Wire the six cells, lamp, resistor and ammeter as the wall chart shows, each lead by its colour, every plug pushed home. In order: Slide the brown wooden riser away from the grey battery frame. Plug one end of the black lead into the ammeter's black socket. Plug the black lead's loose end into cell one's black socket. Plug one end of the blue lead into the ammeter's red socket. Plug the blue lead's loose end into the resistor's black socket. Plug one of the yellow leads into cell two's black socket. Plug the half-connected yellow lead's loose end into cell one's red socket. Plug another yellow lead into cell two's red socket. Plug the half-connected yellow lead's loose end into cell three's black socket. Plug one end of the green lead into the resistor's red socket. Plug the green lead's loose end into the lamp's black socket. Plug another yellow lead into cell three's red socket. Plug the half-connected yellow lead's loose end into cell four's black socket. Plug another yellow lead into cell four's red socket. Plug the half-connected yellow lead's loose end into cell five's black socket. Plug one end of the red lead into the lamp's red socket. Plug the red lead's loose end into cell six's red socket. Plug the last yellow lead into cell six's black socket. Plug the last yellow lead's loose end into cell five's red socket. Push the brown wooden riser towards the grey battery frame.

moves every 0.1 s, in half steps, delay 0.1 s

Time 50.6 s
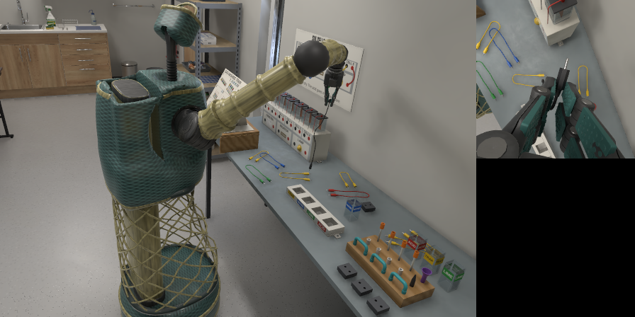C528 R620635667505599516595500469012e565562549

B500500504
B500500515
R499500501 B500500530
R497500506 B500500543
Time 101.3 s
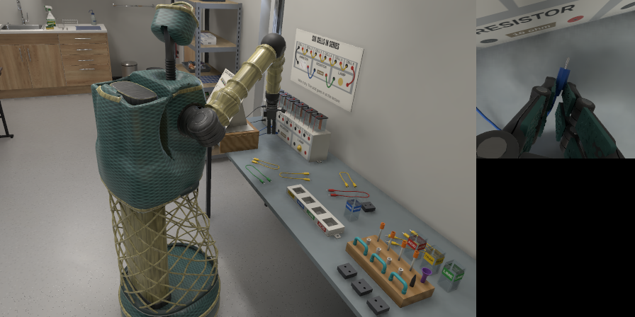C528 R565718765508600499493500400012e548578678

R484510550500452500500
R489514542501462499500
R494518533503472500500
R500524521503482500500
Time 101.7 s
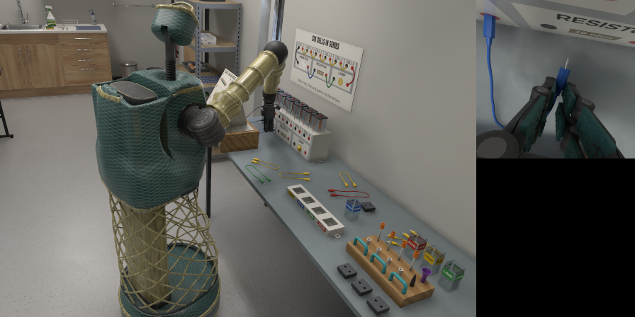C528 R561720776507600502529500404012e551586682

R506526511500490500500e512528508
R504516504500496500500e510518504
Re503504500
hold
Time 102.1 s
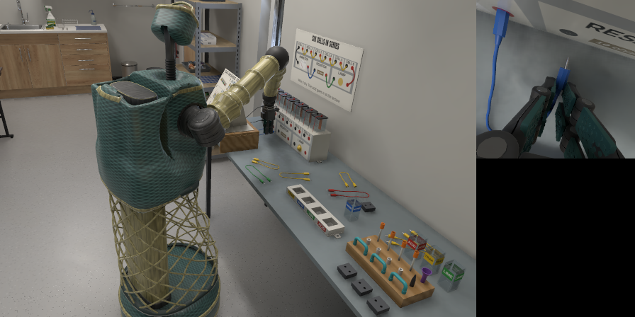C528 R562725779507600503538500407012e553592684

hold
hold
R508504510
R514504518500500497500
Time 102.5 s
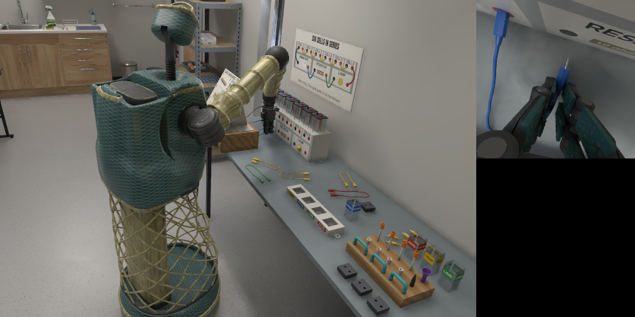C528 R562725779507600503538500407012e553592683

R516504518
R515504513
R515502508
R513500506
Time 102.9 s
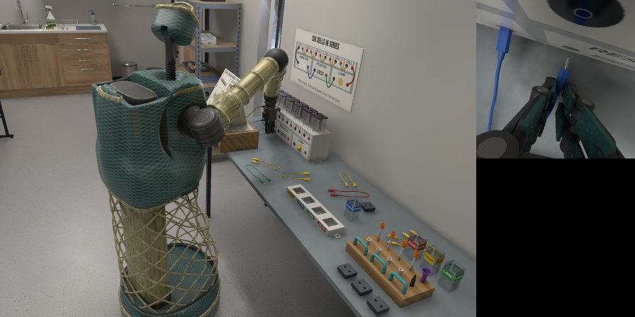C528 R565726783508600503538500407012e553595685

R512500505
R513500506
R516498506
R519500506501500499500
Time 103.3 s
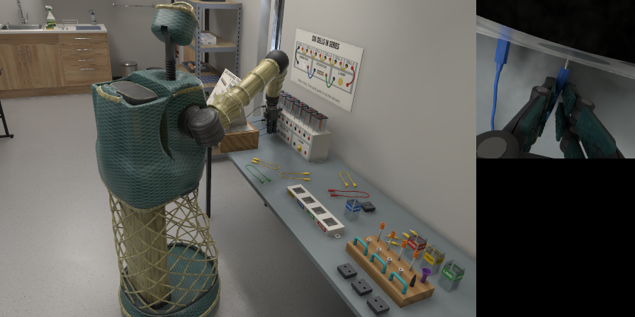C528 R568726784508600503538500407012e554597686

R522500509
R523498510
R524498509e511510497
R522498506e507502495
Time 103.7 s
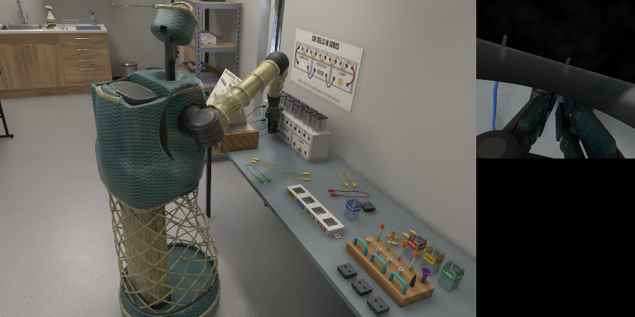C528 R569726785507600502538500407013e555599686

R511498502
R504498501
hold
hold
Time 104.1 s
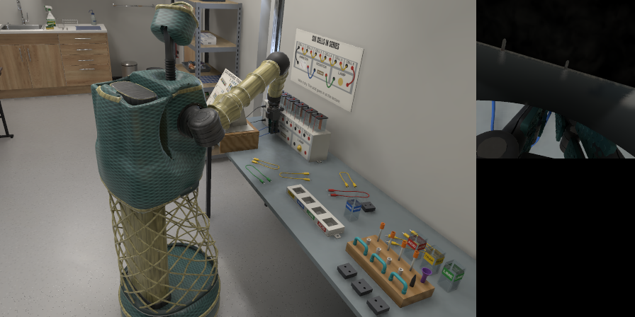C528 R570726785509600504538500407012e555598685

R503498500
hold
hold
hold
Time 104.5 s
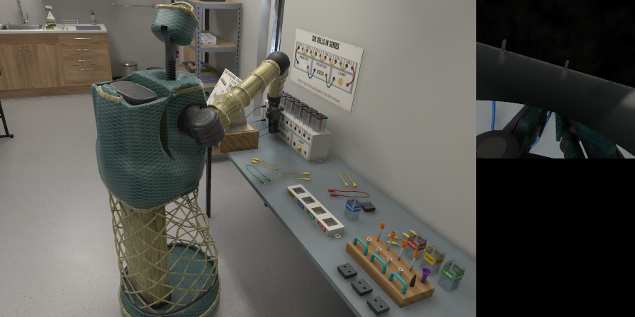C528 R570726785509599504538501407012e555598685

R501500501
R501502501499500501510
hold
R500502500
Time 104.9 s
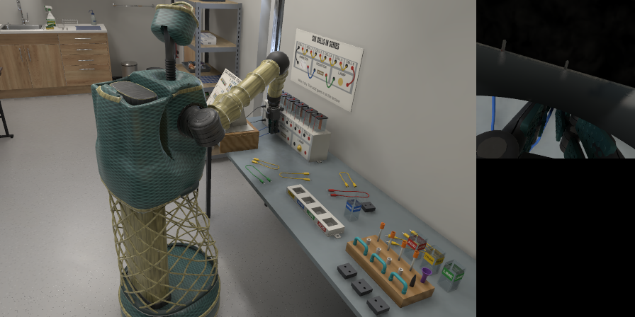C528 R570726785509599504538501407012e555598686

R500502500
R497502500
R491502498496500504500
R484502494496500507500
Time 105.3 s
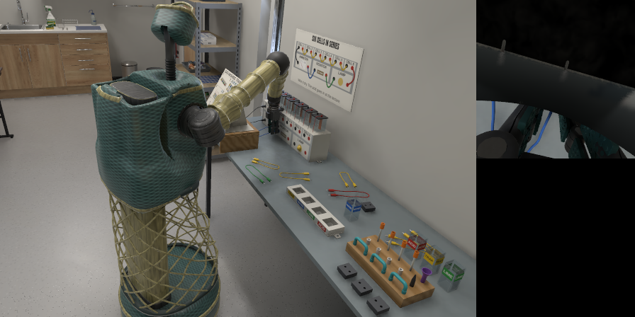C528 R570726785509600504538501407022e555598686

R483500492497500506500
R484500494497500506500
R490500496
hold
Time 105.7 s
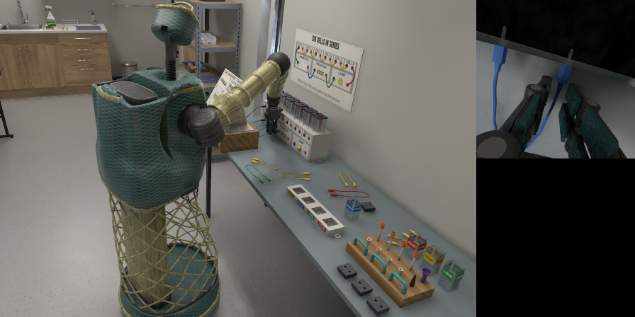C528 R567727784504600502538500407022e556599685

hold
R499498499500500500478
hold
R500500500
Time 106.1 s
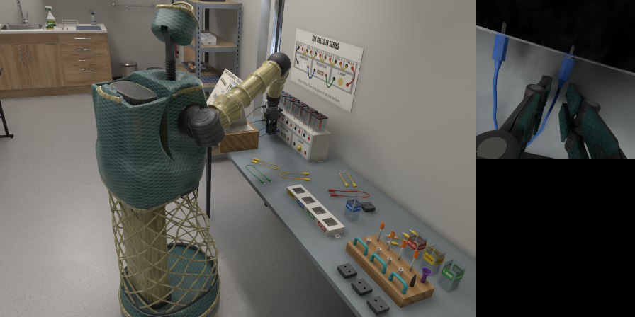C528 R567727784504600501538500407020e556599685

hold
hold
R506500503
R510500504
R517500508
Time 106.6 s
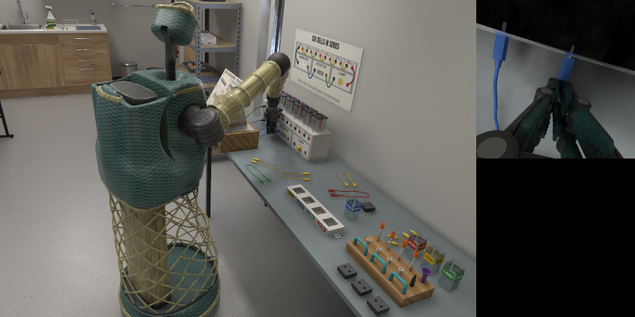C528 R567727784503600501538500407005e556599685

R523500510
R532500510
R534502510
R532504510504500493500
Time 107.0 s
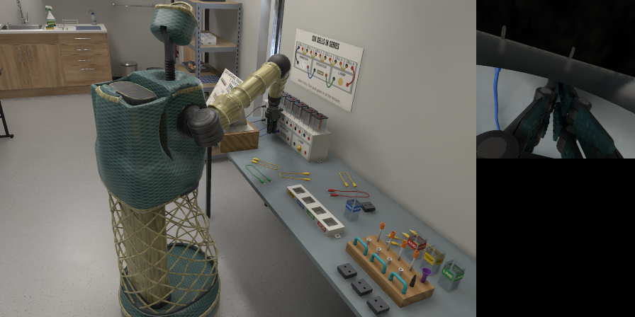C528 R568727784502600500538499407006e557601685

R527504509507500490500
R527500509501500499500
R527496509498500509500
R527498509501500501500e515512492
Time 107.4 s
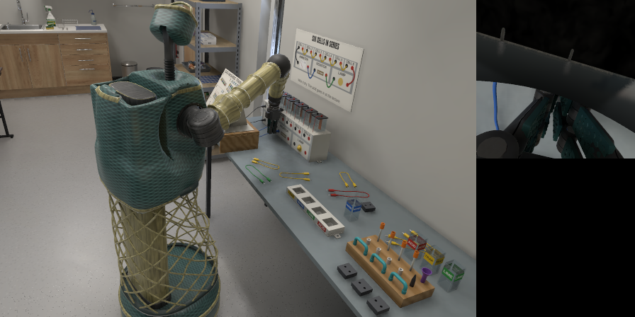C528 R568727784500600499538499407006e557602685

R526500507503500494500
R517502505504502493500
R509502502
R507502501
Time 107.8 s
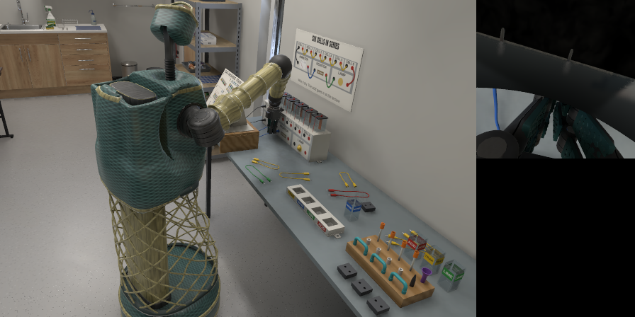C528 R568727784501600501538500407006e558602684

R506500503
R509500502500500497500
hold
R507500501
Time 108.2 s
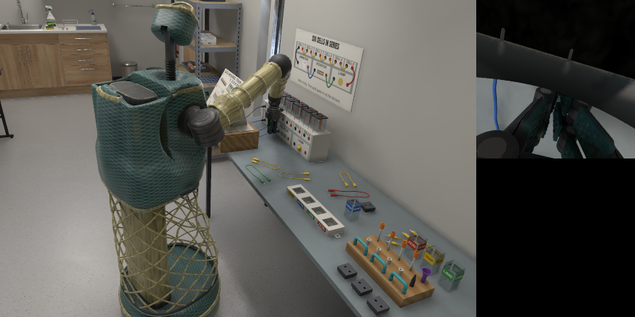C528 R568727784502600501538500407006e558601685

R504500501
R501500501501500499522
hold
hold
hold
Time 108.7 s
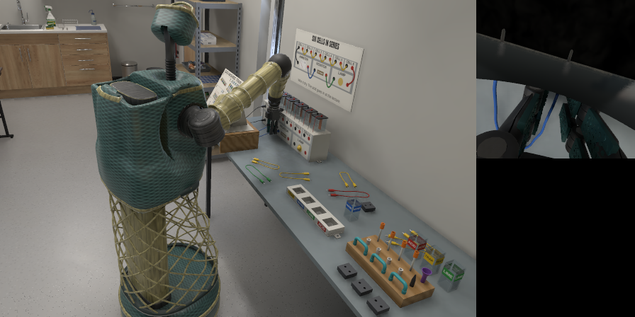C528 R568727784503600501538500408028e557601685

R499498499
R494480497
R488460495500496500504
R483448489500488500500
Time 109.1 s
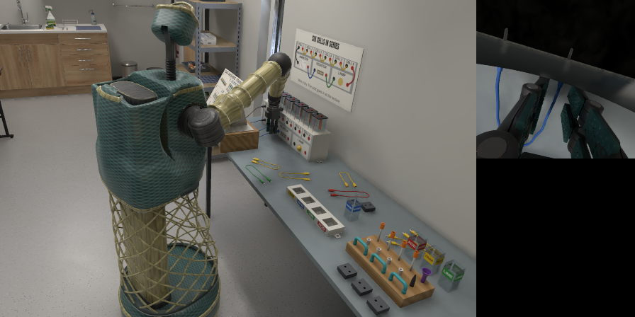C528 R567724784503600501538500408028e557599684

R474448484500480500500e502458474
R466448478500466500500e507458469
R463448469500454500500e511456461
R461448462501448499500e515454454
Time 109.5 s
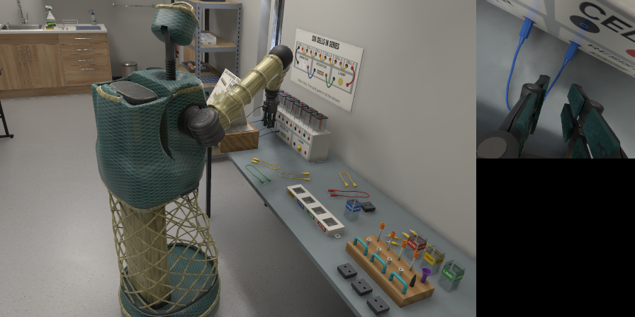C528 R561713780503600502557500418029e557590679

R460452455500446500500e519458450
R462458449500444500500e523464448
R469464445500444500500e527470444
R472472439500444500500e530476441
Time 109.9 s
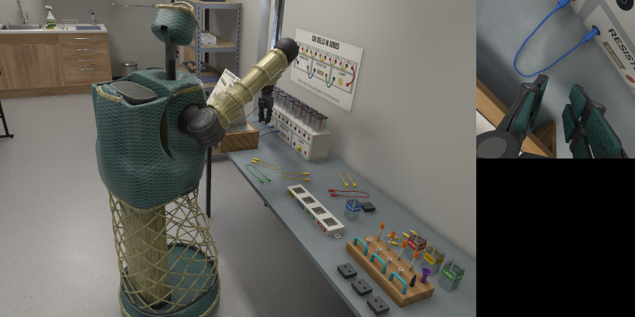C528 R553703769503600504585500448032e561580668

R474478433500446500500e533480440
R478486429499446501500e534486439
R480490427499446501500e535490437
R484496423500448500500e538496435
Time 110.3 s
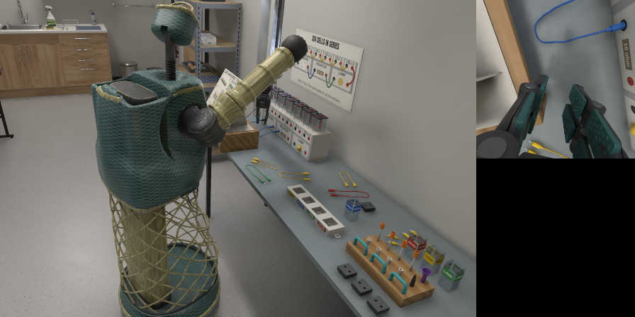C528 R548698754501600505599500488032e567574654

R485498421500448500500e538498435
R486500420499448501500e538502435
R486500420499448501500e535504435
R485500421500448500500e534506433
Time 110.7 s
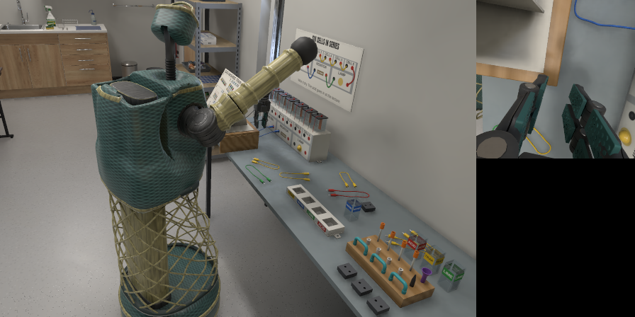C528 R545698736499600505596500528032e575573640

R485500421500448500500e531508433
R486500420500448500500e528512436
R486500423500450500500e528512434
R487500426499452501500e525512437
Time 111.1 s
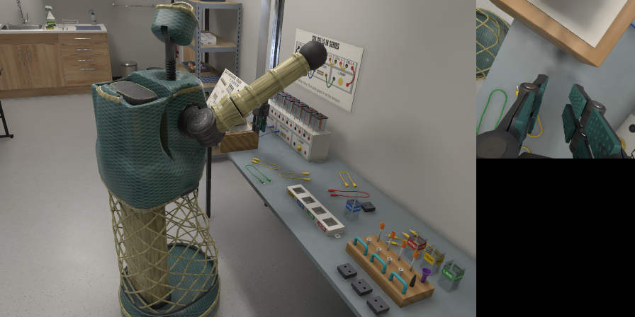C528 R542698719497600505577499564032e582575624

R488500430497456500500e523512442
R490500445499464499500
R493500464500476500500
R496500483499488501500
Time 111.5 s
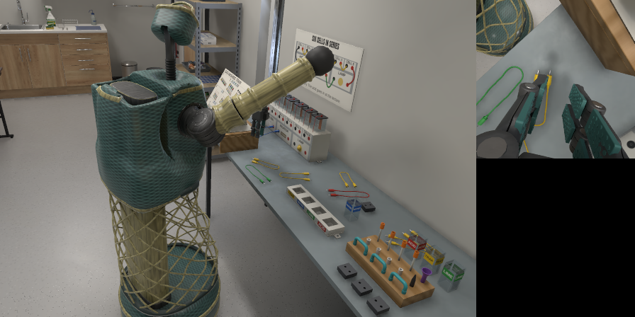C528 R539698705496600504554499584032e587577612

R498500496
hold
hold
R503510497
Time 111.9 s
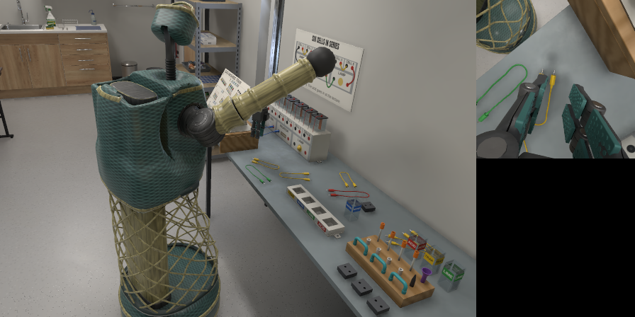C528 R539698704495600503551500586032e588577609

R504524496499500499500
R504542496
R501556499500500497500e507522528
R501566499500500497500e509528535
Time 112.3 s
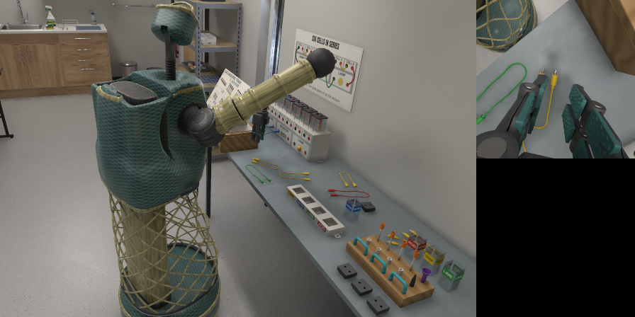C528 R540705703496600502551500586032e588579612

R501568499e507526536
R500554500e506524532
R499538499e504518522
R499518499e502510510
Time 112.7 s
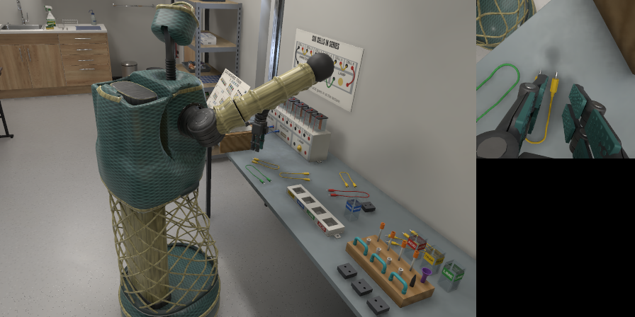C528 R540718702497600502551500586032e590585619

R500504500e500504503
Re499500501
hold
R500502500499500499489
R506514497497496497500
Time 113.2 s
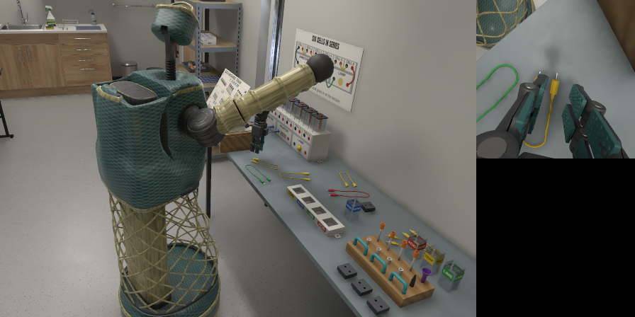C528 R540720702497600502551500586032e590586621

R514528494497490494500
R518538492497486494500e504518517
R517542491497486494500e504522520
R512540492497492494500e502518521
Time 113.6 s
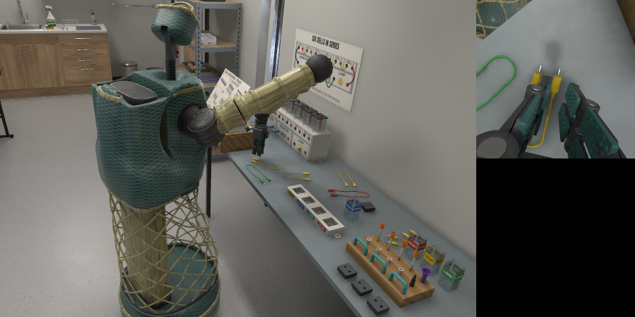C528 R543725701500600500545500589021e590588624

R506532497498496496500e502518521
R501528499
R501526499
R500516500
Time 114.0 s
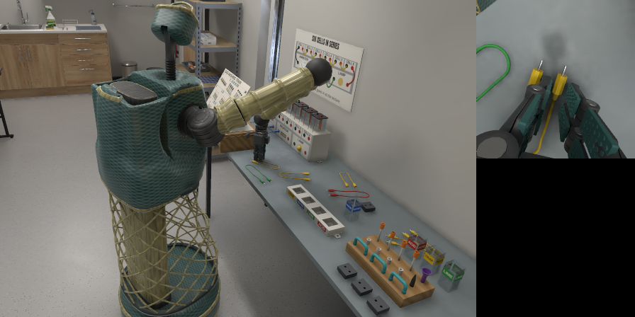C528 R545733700503600498541501591021e591592628

hold
R500504500500500500479
hold
hold
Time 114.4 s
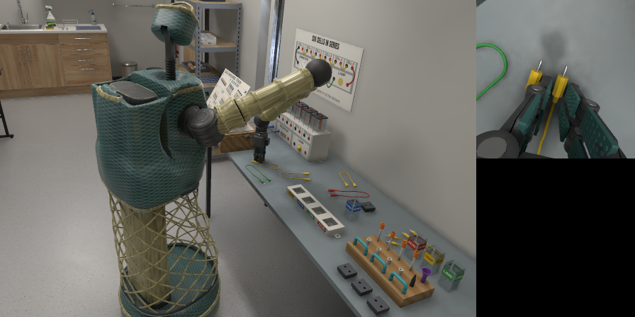C528 R545735700503600499541500591018e591593629

hold
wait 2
R500478500
R499450501e490470478
R497426500e490458464
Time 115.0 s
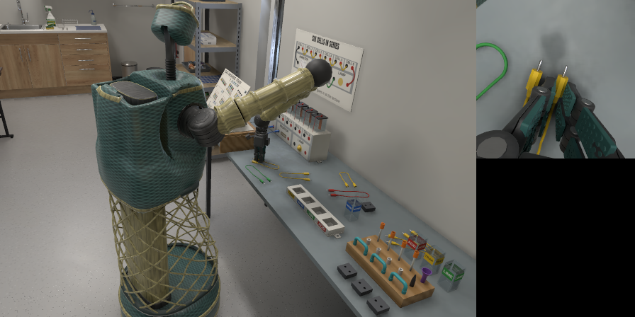C528 R545733700503600499541500591012e591592628

R499414499e489454455
R501398501e485446446
R503388503e482446440
R506382505499504499500e482450440
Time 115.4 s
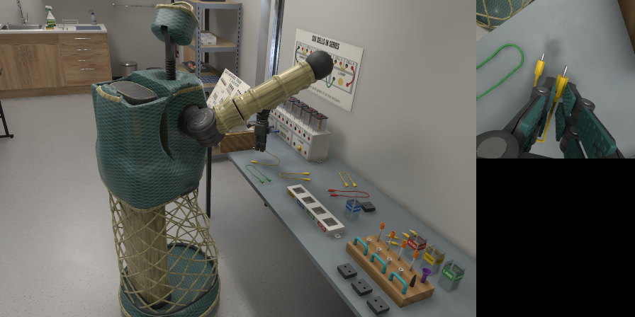C528 R545714700503600499542500591012e588581618

R510382509499508499500e482456446
R518384516500512500500e479460451
R524388522499516501500e478462459
R531394525499520501500e479468470
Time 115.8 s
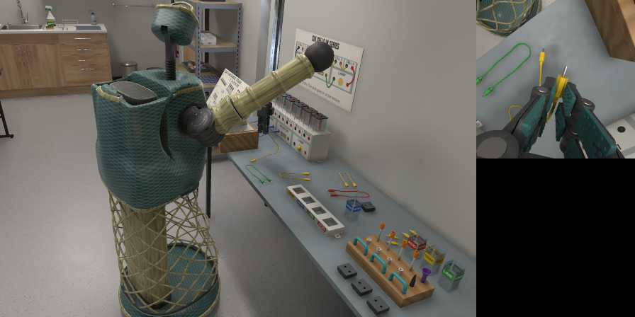C528 R547688702503600499547500588012e584571605

R535400532500526500500e479470484
R539410543500530500500e477472501
R541422553499532499500e477474519
R539436570499534499500e478478542
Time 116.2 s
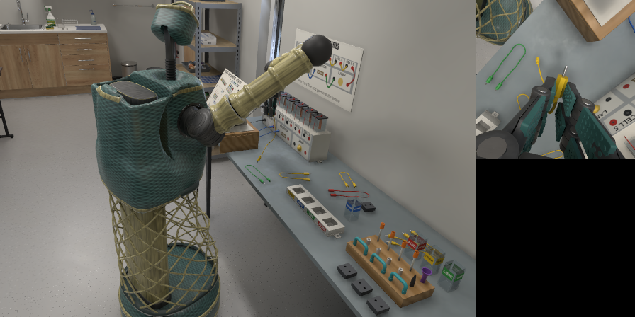C528 R555666709502600498562500578012e579564601

R534448582500536500500e476482562
R527466592500536500500e475488575
R522478601501534499500e474496588
R518490605501532499500e475502593
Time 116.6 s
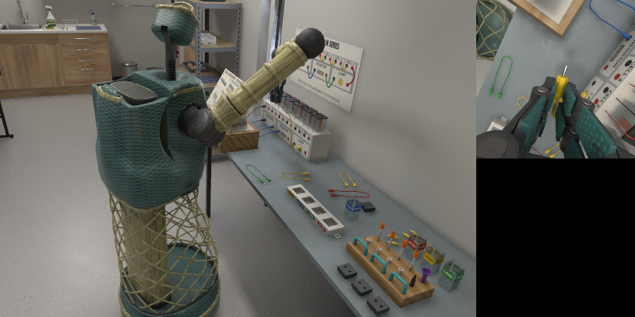C528 R562654726501600497581501558012e574560614

R515500605501530499500e475510596
R512506600501528499500e476516595
R510514593501526499500
R508520577501522499500
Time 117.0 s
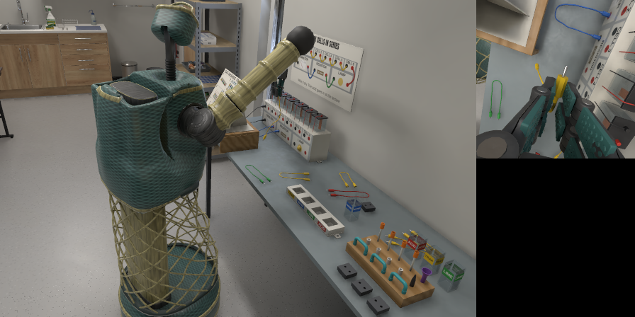C528 R566653749501600496593501538012e569563635

R504528561501518499500
R502538542503512500500
R501548528503506500500
R494552524500510500500e501526531
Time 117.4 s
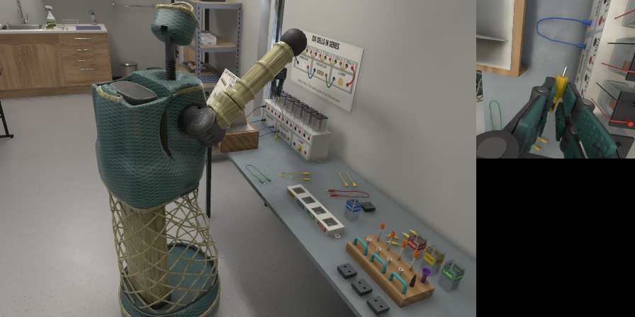C528 R567659764500600497597500525012e565567649

R490550529500518500500
R483540539500530500500
R480530546500542500500
R477522552501550499500
